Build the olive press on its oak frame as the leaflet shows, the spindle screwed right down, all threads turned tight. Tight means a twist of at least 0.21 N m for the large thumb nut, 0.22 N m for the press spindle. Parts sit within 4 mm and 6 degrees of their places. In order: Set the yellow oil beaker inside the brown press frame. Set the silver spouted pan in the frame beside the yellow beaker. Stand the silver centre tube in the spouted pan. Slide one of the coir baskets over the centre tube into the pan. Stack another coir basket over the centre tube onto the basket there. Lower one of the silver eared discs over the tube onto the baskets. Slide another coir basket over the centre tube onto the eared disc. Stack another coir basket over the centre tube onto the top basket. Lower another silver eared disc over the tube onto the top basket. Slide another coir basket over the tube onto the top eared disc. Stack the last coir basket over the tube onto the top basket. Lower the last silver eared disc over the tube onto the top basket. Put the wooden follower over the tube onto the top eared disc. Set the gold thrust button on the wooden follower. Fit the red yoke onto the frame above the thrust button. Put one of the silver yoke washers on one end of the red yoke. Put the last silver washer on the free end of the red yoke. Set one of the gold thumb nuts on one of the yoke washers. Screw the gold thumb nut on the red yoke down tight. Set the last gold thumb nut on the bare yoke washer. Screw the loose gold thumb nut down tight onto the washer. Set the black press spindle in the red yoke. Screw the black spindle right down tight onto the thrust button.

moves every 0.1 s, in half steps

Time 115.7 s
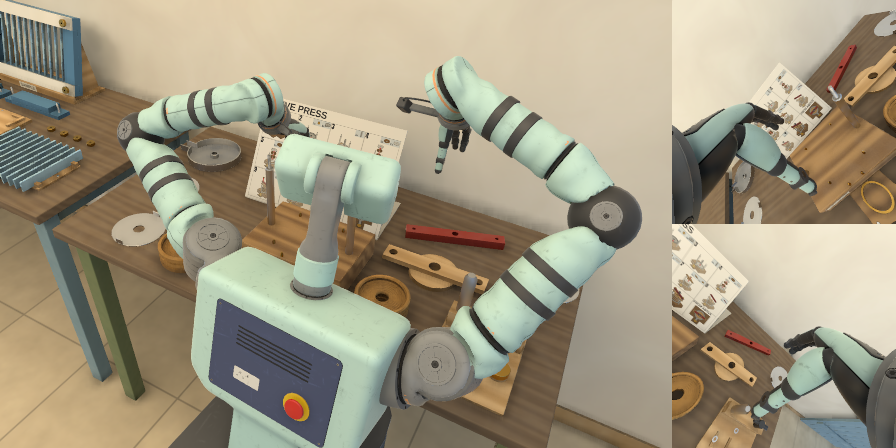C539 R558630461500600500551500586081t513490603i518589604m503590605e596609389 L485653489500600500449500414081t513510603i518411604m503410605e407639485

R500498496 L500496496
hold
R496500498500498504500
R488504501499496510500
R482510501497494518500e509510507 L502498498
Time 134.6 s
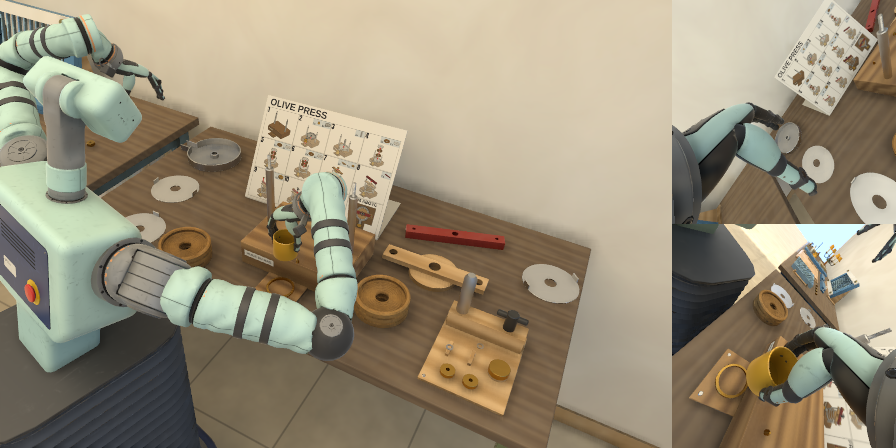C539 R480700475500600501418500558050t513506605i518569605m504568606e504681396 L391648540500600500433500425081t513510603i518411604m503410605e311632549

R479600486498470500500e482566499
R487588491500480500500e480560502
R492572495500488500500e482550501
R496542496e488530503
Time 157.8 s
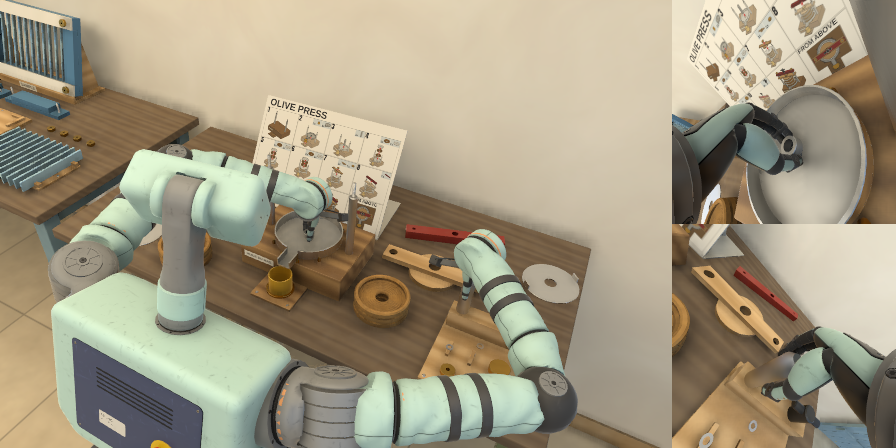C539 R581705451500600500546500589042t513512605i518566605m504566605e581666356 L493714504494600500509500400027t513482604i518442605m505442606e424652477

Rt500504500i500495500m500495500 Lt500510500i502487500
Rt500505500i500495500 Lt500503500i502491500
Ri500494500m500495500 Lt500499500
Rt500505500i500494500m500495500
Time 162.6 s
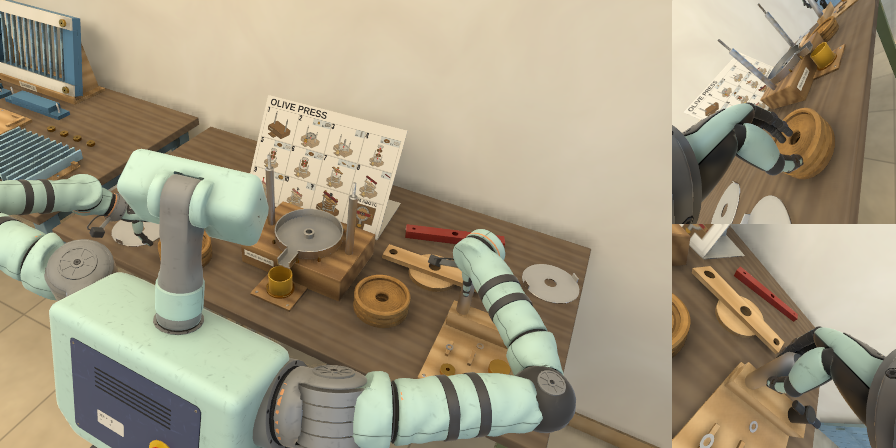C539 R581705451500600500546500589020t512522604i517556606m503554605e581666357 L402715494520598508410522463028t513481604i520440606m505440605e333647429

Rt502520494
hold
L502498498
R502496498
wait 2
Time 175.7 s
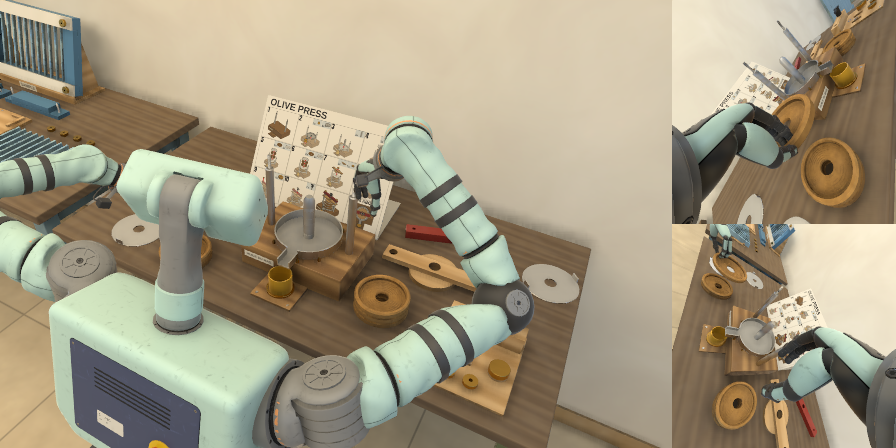C539 R522651452500600500463500593044t513511605i518568606m503568605e571650387 L411692494520598509411522460003t514467603i519451605m506451604e333643428

L582430477502496498500
L588438473500494498500
L590444467500490498500
L591452462500484498500
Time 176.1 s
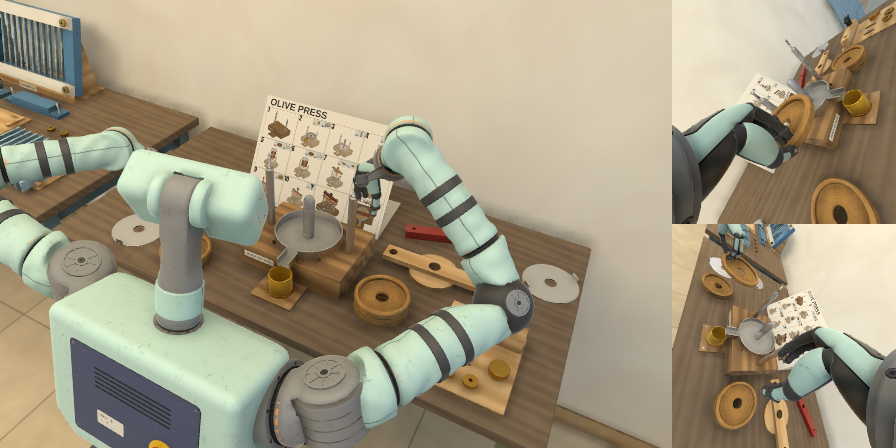C539 R522651452500600500463500593044t513511605i518568606m503568605e571650387 L430679489519598511413522456003t514467603i519451605m506451604e338640437

L596460466500478498500
L600466474500474498500
L605470485500468496500e586478595
L606476497500464496500e608472593
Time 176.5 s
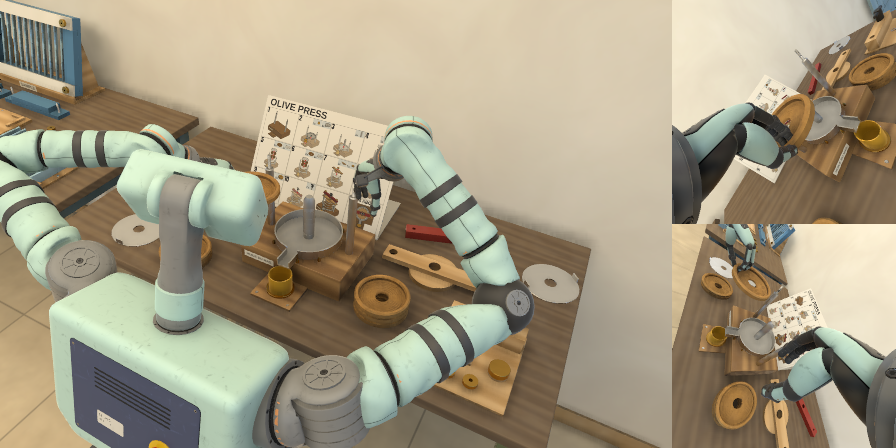C539 R522651452501600500463500593044t513511605i518568606m503568605e571650387 L451672483517597514423522440003t514467603i519451605m506451604e352636454

L607484509502464498500e623472586
L606492517502464498500t501482492m498510495e634474571
L602504522502464498500
L594518524502466498500
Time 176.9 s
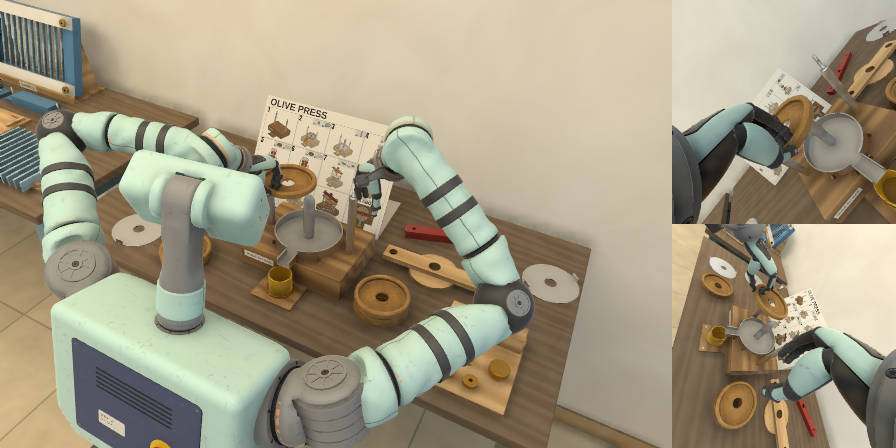C539 R522651452500600500463500593044t513511605i518568606m503568605e571650387 L475671487513597519441524422003t514467603i519451605m504451604e380630470

L570536520502472498500
L541546515500480498500
L517534507500488498500
L502516502500494500500
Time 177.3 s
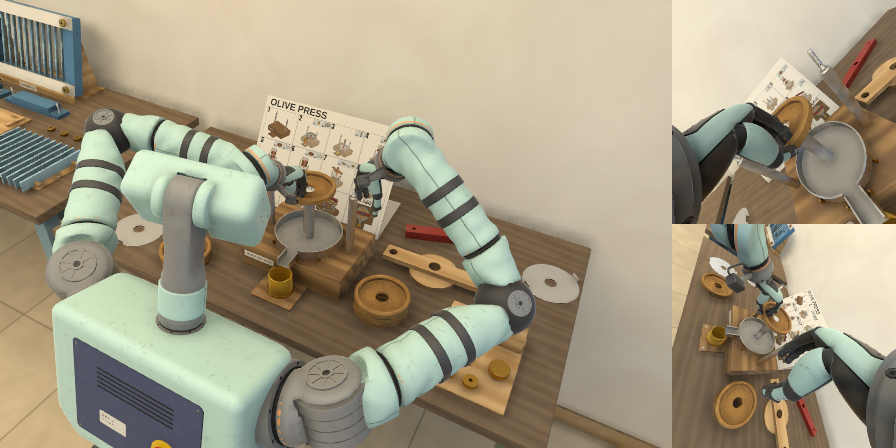C539 R522651452500600500463500593044t513511605i518568606m503568605e571650387 L486679490511597522454524414003t514467603i519451605m504452604e396632474

L496506500
hold
hold
L498498498
hold
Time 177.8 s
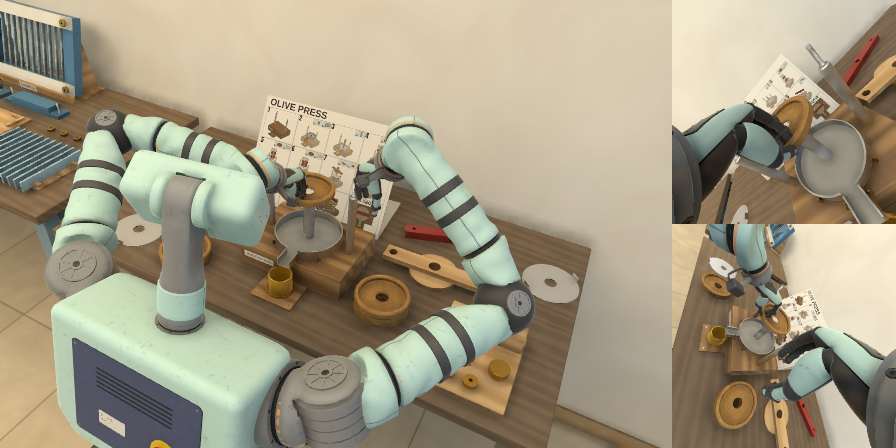C539 R522651452500600500463500593044t513511605i518568606m503568605e571650387 L486680491511597521455524414003t514467603i519451605m504452604e397632474

hold
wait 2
L500498498502502500500
L498502498502506500500t500482492
L498504498502508500500
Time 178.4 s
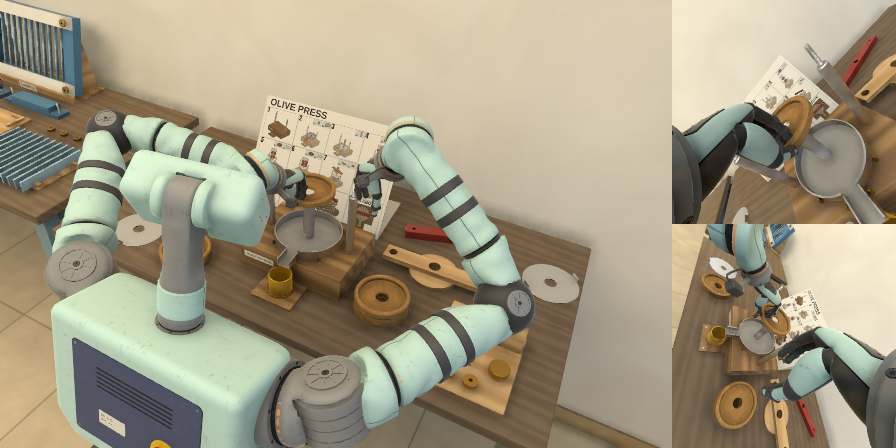C539 R522651452500600500463500593044t513511605i518568606m503568605e571650387 L486680491511597522453525415003t514467603i519451605m504452604e396633474

L498502498502508500500
L498502498504508502500
L498504498504508502500
L498508498502506500500
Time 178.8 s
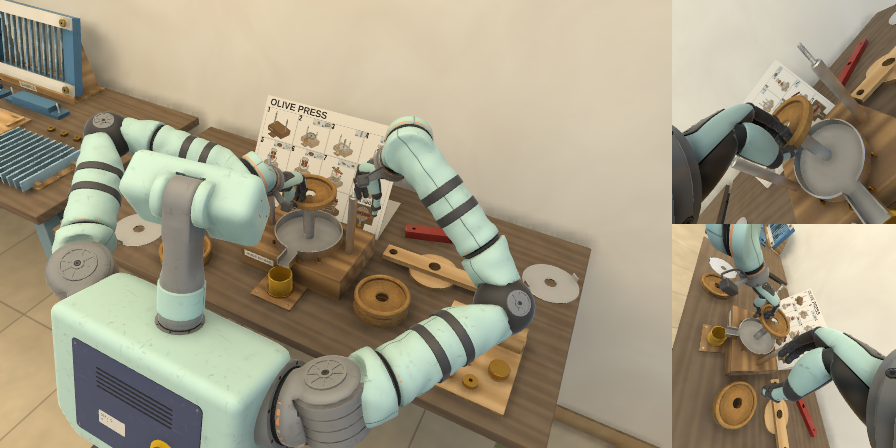C539 R522651452500600500463500593044t513511605i518568606m503568605e571650387 L486682491512596524448526419003t513467603i519451605m504452604e395634475

L498514498500504500500
L500522498
L500532498
L498546498
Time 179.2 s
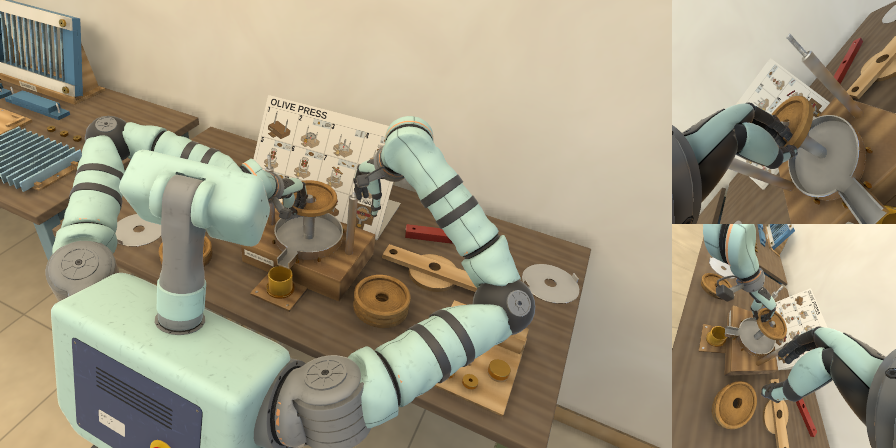C539 R522651452500600500463500593044t513511605i518568606m503568605e571650387 L486687491512597523446526420003t513467603i519451605m504452604e395637476

L498558498
L500568498
L500574498e519540510
L498568498e515540509
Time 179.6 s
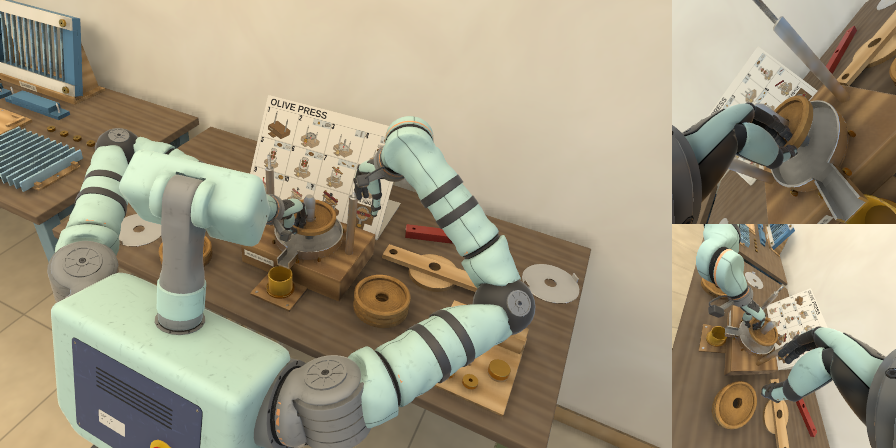C539 R522651452500600500463500593044t513511605i518568606m503568605e571650387 L486703491512597523447526420003t513467603i519451605m504452604e397645478

L498558496e509542509
L498544496e512532505
L500526498e508520503
L500508498
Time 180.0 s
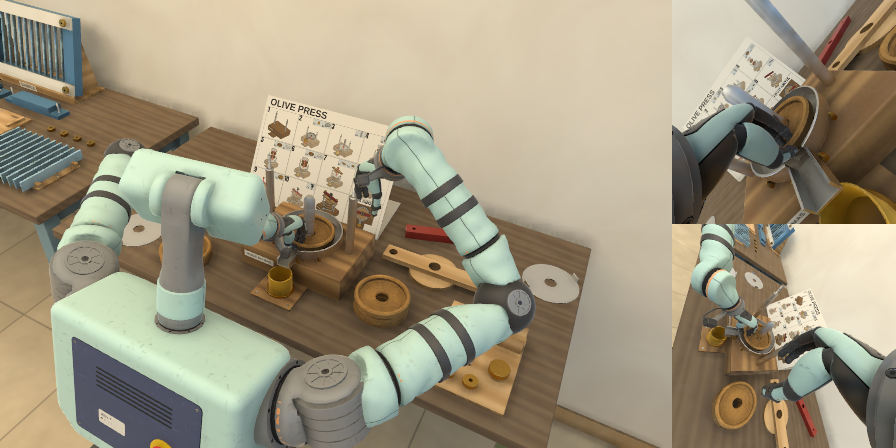C539 R522651452500600500463500593044t513511605i518568606m503568605e571650387 L486713491512597523447526420003t513467603i519451605m504452604e399652479

L498504498t499482493i499510497
hold
hold
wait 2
Lt499491496i500505498m501505497
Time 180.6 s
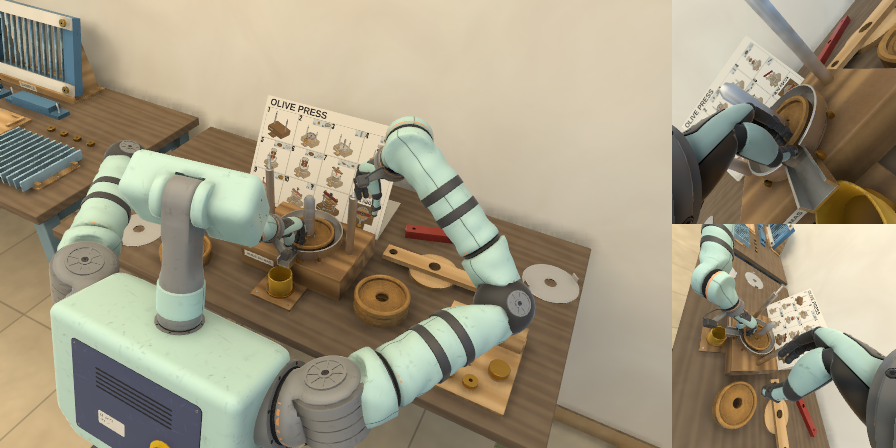C539 R522651452500600500463500593044t513511605i518568606m503568605e571650387 L486713491512597523447526420004t513467603i519451605m504451604e399652480

Lt500500499i499500500m500501500
Lt500501500i500499500m500499500
Lt500501500i500498500m499499500
Lt500502500i500498500m499498500
Lt500502500i500497500m500497500
Lt500507501i500495500m501495500
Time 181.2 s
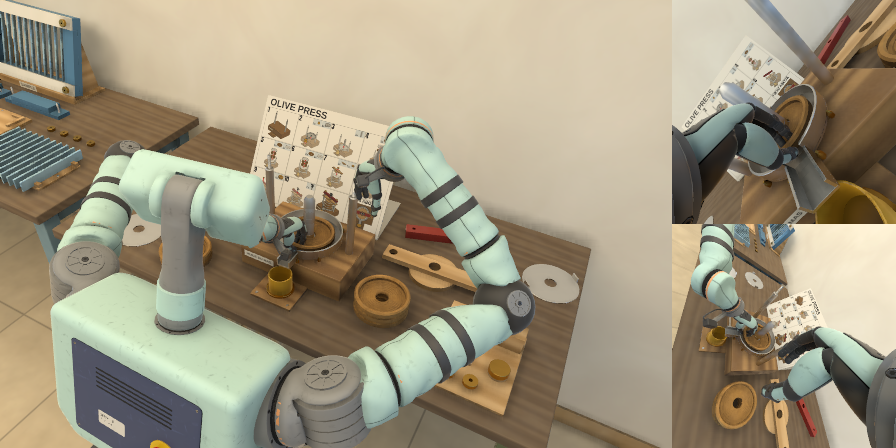C539 R522651452500600500463500593044t513511605i518568606m503568605e571650387 L486714491512597523447526420009t513470603i519448605m503448605e399652480

Lt500509501i501495500
Lt500510502i501497500
Lt500510502i501500500
L498486498t499510502m501500501
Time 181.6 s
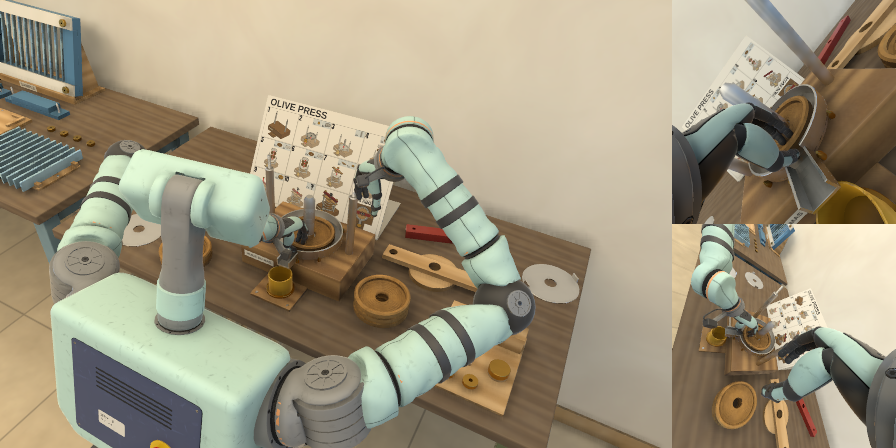C539 R522651452500600500463500593044t513511605i518568606m503568605e571650387 L486713491512596523447526420017t513473603i520444605m505444605e399652480

L498462498t499510502
L476448502500508500500t500507500i500496500m501496500
L440452505500520500500t500501500
L434468505500520500500
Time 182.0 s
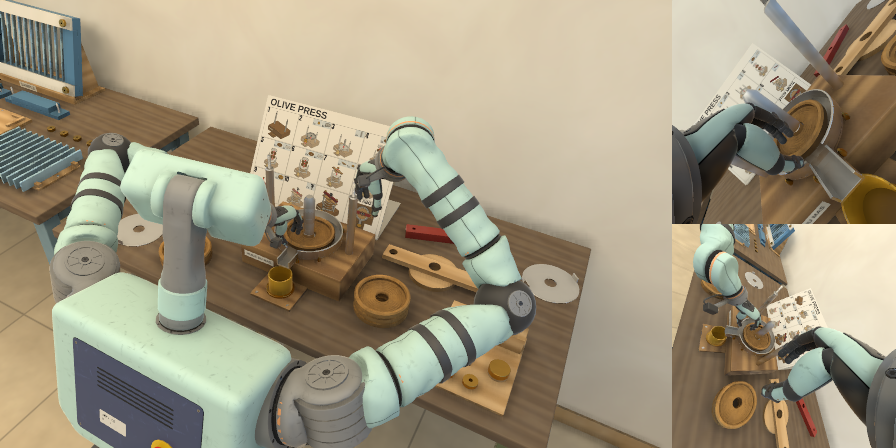C539 R522651452500600500463500593044t513511605i518568606m503568605e571650387 L480705492514597522441526424029t512483605i520442605m506441605e389647478

R496496498500498500500 L462486501t500498500
L492496501500504500500
hold
hold
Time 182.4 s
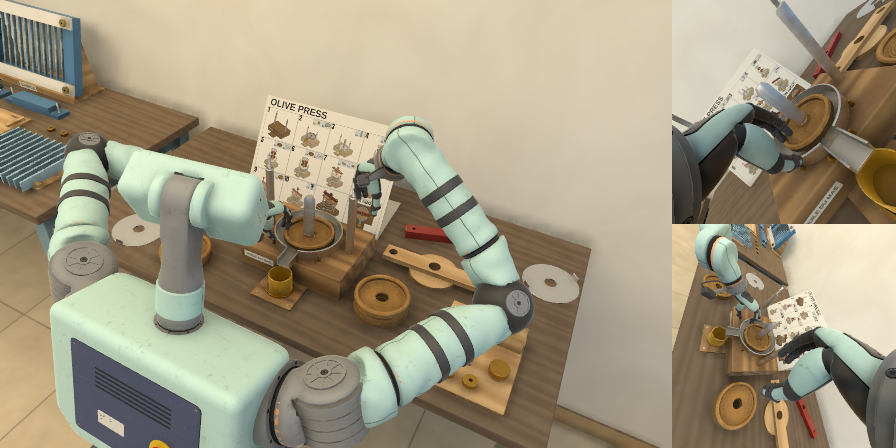C539 R522651452500600500462500593044t513511605i518568606m503568605e571650387 L475704492515597522437526427028t513481605i520440605m506440605e383647476

hold
L498496496
L505498492500502502500
L517500487502506502500e515526509
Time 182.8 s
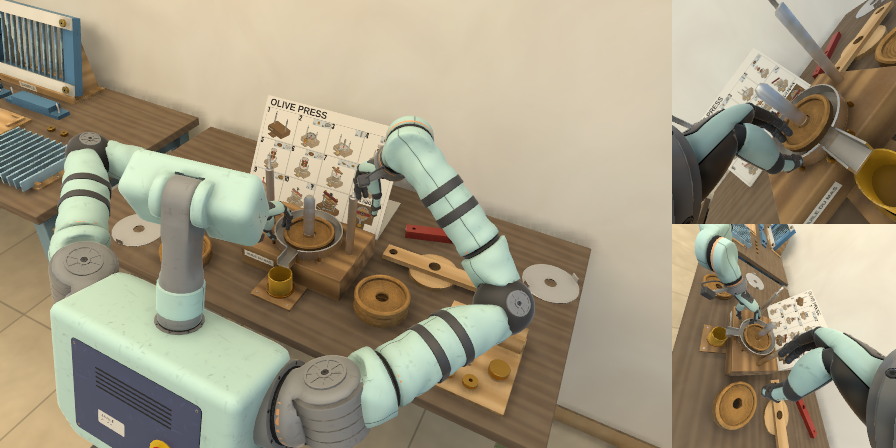C539 R522651452500600500462500593044t513511605i518568606m503568605e571650387 L476704492514597521436526427028t513481605i520440605m506440605e383646476

R500498498 L526500480504508502500e515558515
L530498477504510500500e515576513
L524496480502508500500e513590509
L515492487502504498500e508602501
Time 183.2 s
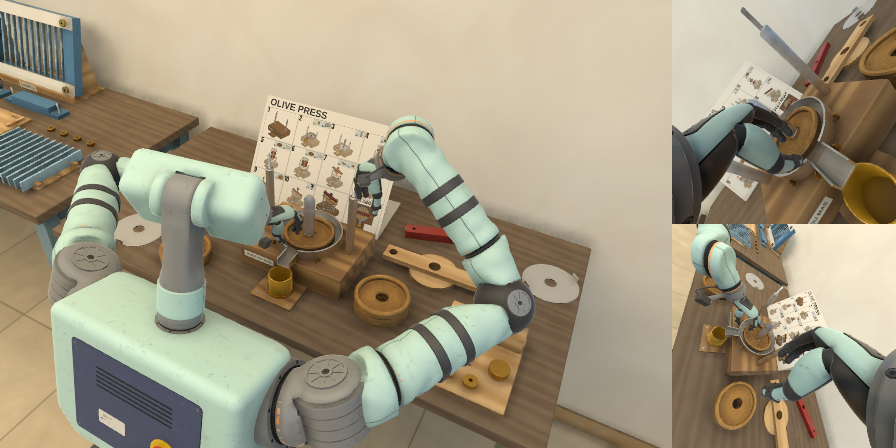C539 R522651452500600500462500593044t513511605i518568606m503568605e571650387 L482703488515596523432527432028t513481605i520440605m506440605e386661479

L502494496e502612494
L485494509500496498500e495608484
L471500518498490498500e490598479
L468502521496490498500e490578477
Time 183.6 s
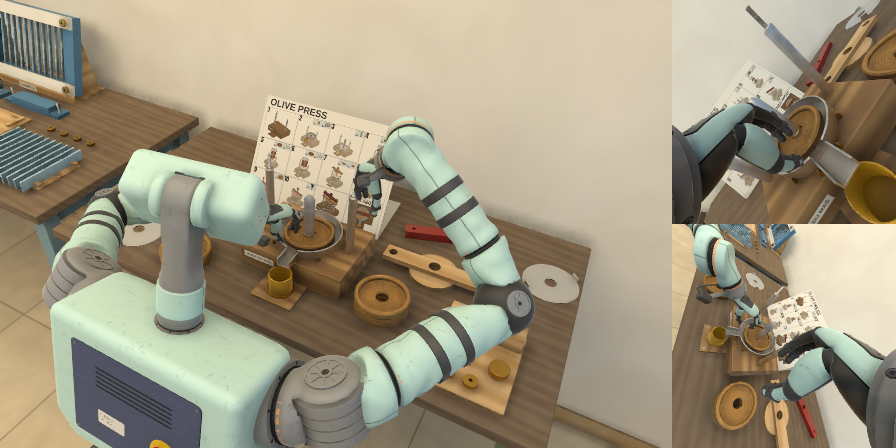C539 R522651452500600500462500593044t513511605i518568606m503568605e571650387 L480703490516596522434527430028t513481605i520440605m506440605e385683476

L471502516498492500500e492556481
L483500509500494500500e497532488
L494498502
hold
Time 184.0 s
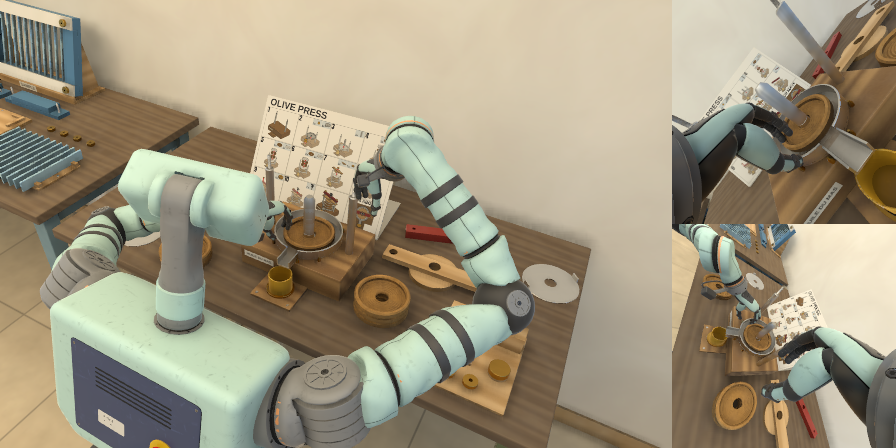C539 R522651452500600500462500593044t513511605i518568606m503568605e571650387 L476703493515596521437526427028t513481605i520440605m506440605e383691473

hold
hold
L454504506498514500500
L409512512498528502500
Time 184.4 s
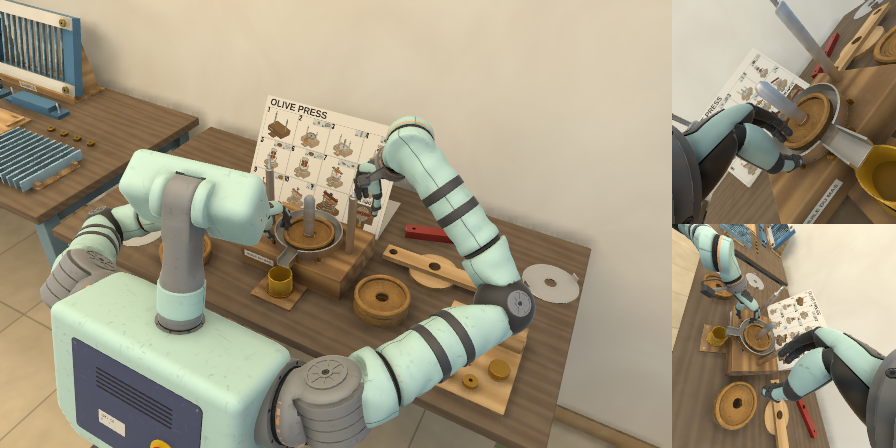C539 R522651452500600500462500593044t513511605i518568606m503568605e571650387 L472704493516597520434525429028t513481605i520440605m506440605e378690472

L391516513498534500500
L391518515498532500500
L395516515498528500500
L397514512498526502500e412440435
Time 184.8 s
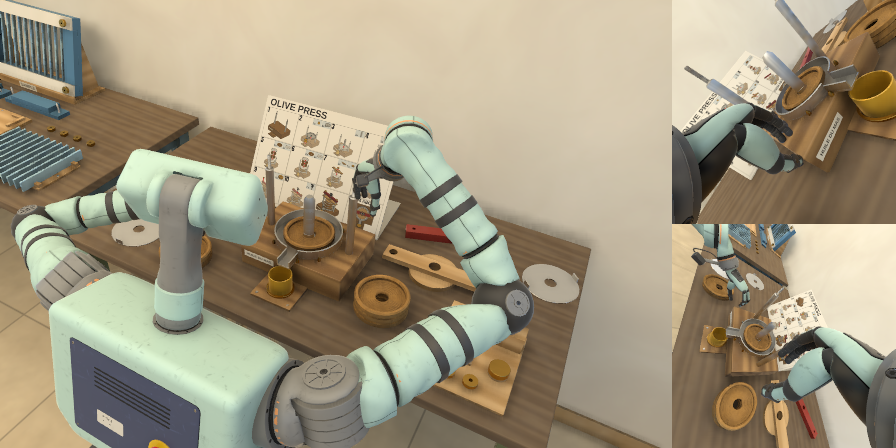C539 R521651452500600500462500593044t513511605i518568606m503568605e571650387 L448709497519597515419524446028t513481605i520440605m506440605e350680458

L397510511498522502500e428432436
L394506507498516500500e443428436
L394502499500512500500e451450436
L395502493500510502500e456504433
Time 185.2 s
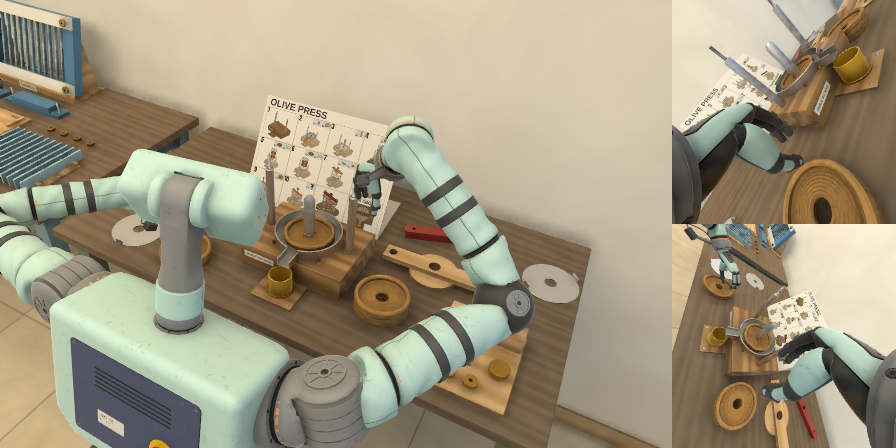C539 R522651452500600500462500593044t513511605i518568606m503568605e571650387 L426711498521597512413524458028t513481605i520440605m506440605e336666443

L395506491498508502500
L397510488498508502500
L417524487498506502500
L443534489498504502500
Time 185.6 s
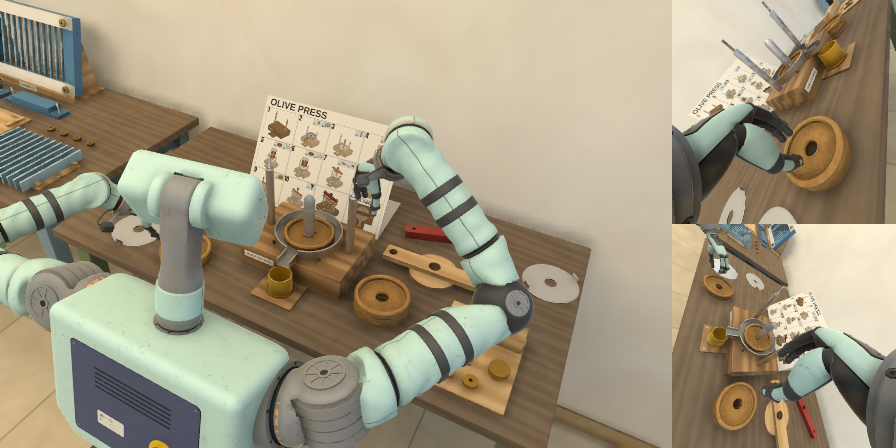C539 R522651452500600500462500593044t513511605i518568606m503568605e571651387 L405714497521597510410523463028t513481605i520440605m506440605e329677429

L471528492
L492514495
L500504496
hold
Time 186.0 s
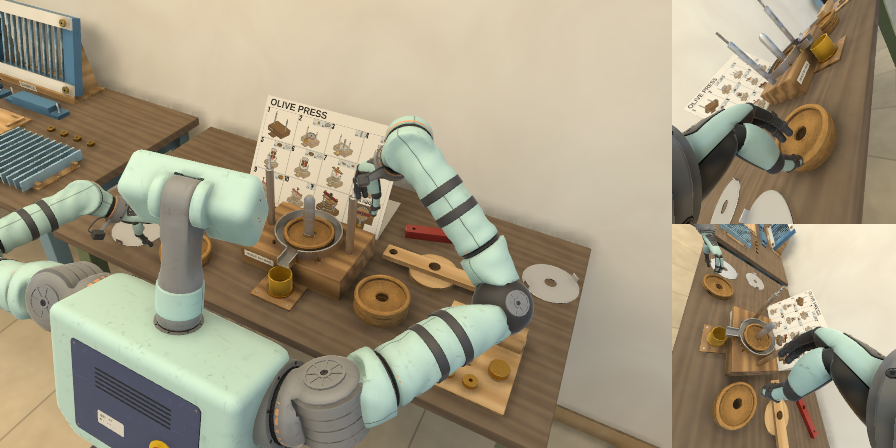C539 R522651452500600500462500593044t513511605i518568606m503568605e571651387 L401718497520598510410522463028t513481605i520440605m506440605e328680426

hold
hold
L502518494498500500500
L501540492t500496500i500503500m500502500
L500544494t500494500i500505500m500505500
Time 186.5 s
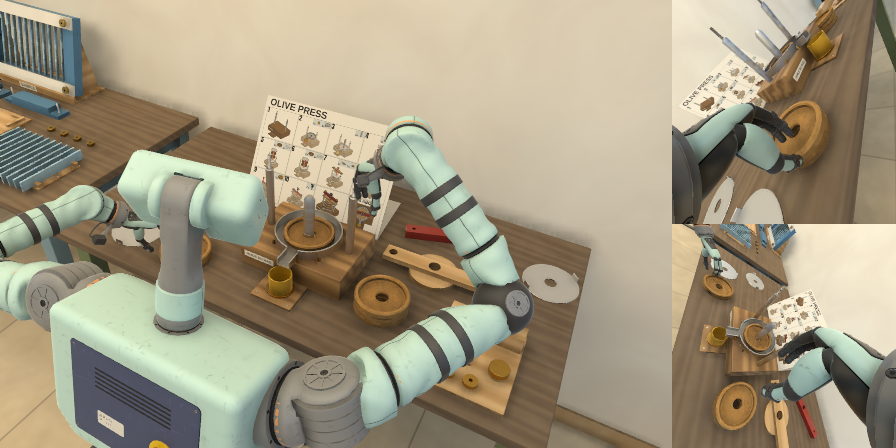C539 R522651452500600500462500593044t513511605i518568606m503568605e571650387 L401723496520598508410522463027t513480605i520441605m506440605e329682426

L500538496t500494500i500505500
L500520498t500495500i500505500m500505500
L502502498t500497499i500502500m500501500
Lt501490497i499506499m499505499
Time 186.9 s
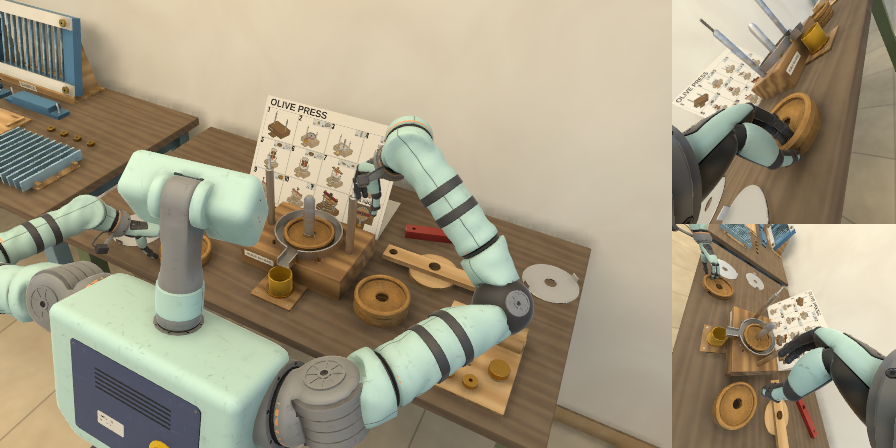C539 R522651452500600500462500593044t513511605i518568606m503568605e571650387 L401728496520598509410522463016t513474605i520446606m506445605e329685425

Lt501485495i499508498m499507498
L500500496498500502500t502481493i498511496m499509496
Lt502481492i498512496m500508496
Lt502483492
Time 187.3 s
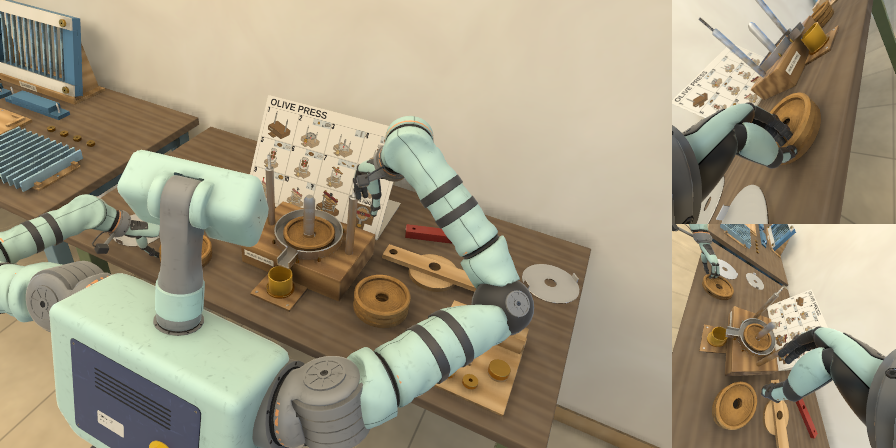C539 R522651452500600500462500593044t513511605i518568606m503568605e571651387 L401728496520598508410521463004t513467603i519450604m505450604e329685426

L500500498t502483492m500508496
Lt502483492m499509496
Lt503482492i499509497
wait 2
L502476498
L506448498
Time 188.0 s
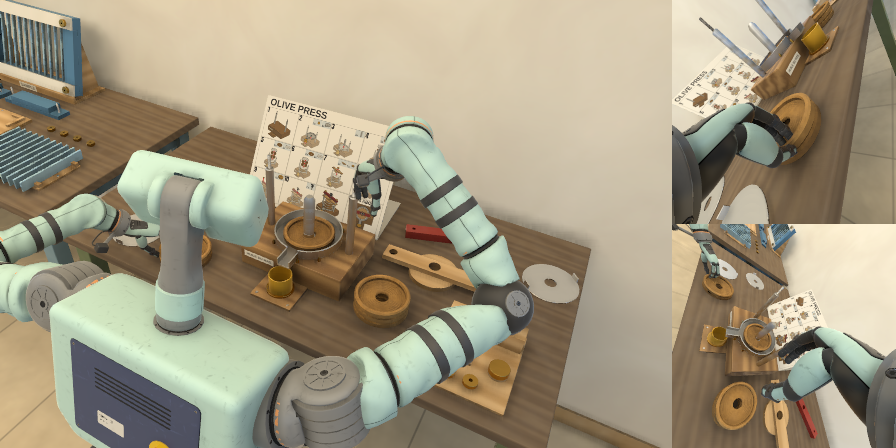C539 R522651452500600500462500593044t513511605i518568606m503568605e571651387 L401727496520598508410521463004t513466603i520450605m505450604e329684426

L522424500502502500500
L542414501502504498500
L566420499500506498500
L582436499500508498500
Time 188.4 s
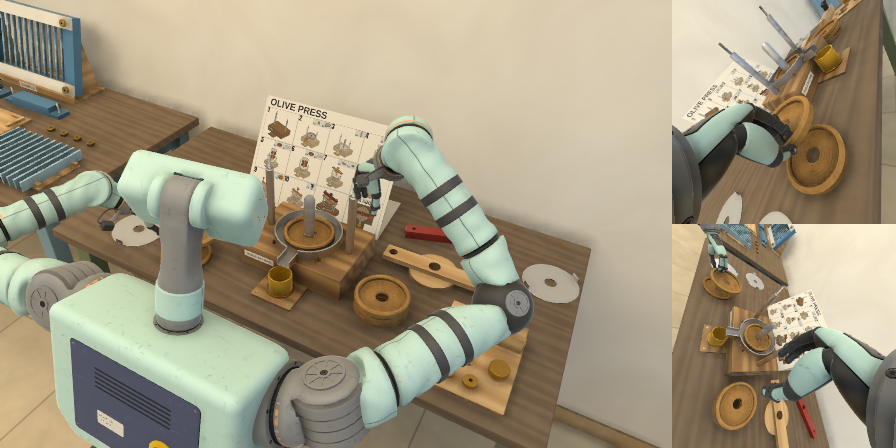C539 R522651452500600500462500593044t513511605i518568606m503568605e571650387 L410710496520598508409522465004t514466603i520450605m505450604e330674433

L592450498500510498500e534430569
L598458494502510498500e542428569
L595458486502508498500e543444561
L589452479502506498500e541476555
